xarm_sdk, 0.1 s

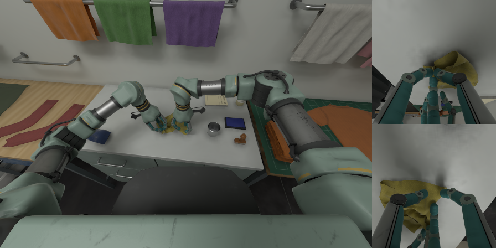R 487 13 452, 0 0 -100, -92 39 0, 29, tips 0 -22 147, 20 11 147, -20 12 147. L 490 126 450, -4 -37 -93, 90 40 -20, 2, tips 0 7 147, 7 -6 147, -8 -6 147. Base. Head 0 52. Camera 102 1 974, 62 0 -79, 0 -100 0
right.set_servo_cartesian([487.3, 12.8, 452.2, -179.9, -0.1, -113.0])
right.set_gripper_position(174)
right.move_thumb(0.0, -22.2, 146.6)
right.move_index(19.7, 11.3, 146.9)
right.move_middle(-19.5, 11.8, 146.9)
left.set_servo_cartesian([490.3, 126.5, 449.5, -168.0, 18.2, 117.6])
left.set_gripper_position(10)
left.move_thumb(0.0, 7.4, 146.6)
left.move_index(7.4, -5.7, 146.6)
left.move_middle(-7.9, -5.9, 146.9)
base.move(0.0, 0.0, 0.0)
head.move(-0.1, 51.7)

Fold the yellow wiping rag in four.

right.set_servo_cartesian([487.4, 14.7, 440.9, -179.9, -0.1, -113.4])
right.set_gripper_position(175)
right.move_index(20.4, 11.8, 146.7)
right.move_middle(-19.5, 11.9, 147.0)
left.set_servo_cartesian([490.4, 126.7, 450.3, -166.6, 21.6, 117.1])
left.set_gripper_position(59)
left.move_thumb(0.0, -9.9, 136.7)
left.move_index(-11.7, 7.0, 132.6)
left.move_middle(12.9, 7.3, 132.0)
base.move(0.0, 0.2, 0.0)
